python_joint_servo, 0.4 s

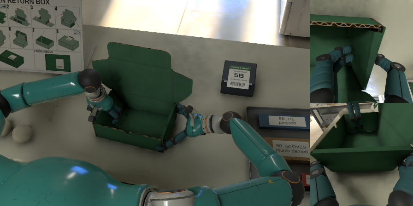R joints 62 64 -49 90 139 -48 4, 517 -108 38, 4 92 -39, 100 -5 0, 126, tips 0 -91 135, 12 97 132, -12 88 137. L joints 82 47 -52 107 60 -96 -24, 522 108 34, 20 -1 -98, 6 100 1, 41, tips 0 29 145, 12 -31 146, -12 -26 146. Torso joints 381. Base. Camera -245 -333 1061, 63 21 -75, 25 -97 -6
right.servo_j([1.078, 1.111, -0.856, 1.577, 2.422, -0.843, 0.063])
right.gripper.move(0.126)
right.move_thumb(0.000, -0.091, 0.135)
right.move_index(0.012, 0.097, 0.132)
right.move_middle(-0.012, 0.088, 0.137)
left.servo_j([1.435, 0.828, -0.915, 1.871, 1.053, -1.672, -0.418])
left.gripper.move(0.041)
left.move_thumb(0.000, 0.029, 0.145)
left.move_index(0.012, -0.031, 0.146)
left.move_middle(-0.012, -0.026, 0.146)
torso.move(0.381)
base.move(0.000, 0.000, 0.000)

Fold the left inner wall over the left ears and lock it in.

right.servo_j([1.078, 1.111, -0.856, 1.576, 2.422, -0.842, 0.064])
right.move_thumb(0.000, -0.082, 0.140)
right.move_index(0.012, 0.098, 0.131)
right.move_middle(-0.012, 0.075, 0.143)
left.servo_j([1.427, 0.837, -0.918, 1.871, 1.051, -1.669, -0.426])
left.gripper.move(0.030)
left.move_thumb(0.000, 0.024, 0.145)
left.move_index(0.012, -0.025, 0.146)
left.move_middle(-0.012, -0.021, 0.146)
